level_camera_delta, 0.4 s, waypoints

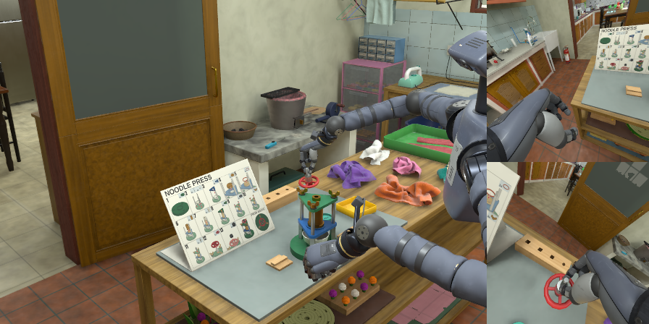R 227 798 1887, -7 99 -10, -70 2 72, 1, tips 15 35 125, 16 57 126, 7 45 62, -10 43 56, -22 42 51. L 168 743 1106, 4 91 42, 100 0 -9, 15, tips 15 -26 124, 15 -68 125, 7 -43 74, -10 -40 66, -22 -39 59. Base. Camera 978, -1 37 93, 100 3 0

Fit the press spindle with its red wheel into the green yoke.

R566560549500502504499t501512496i501489496m500500500r500500500l501499501 L500500500500500500501t500500500i500500500m500500500r500500500l500500500 B500500500
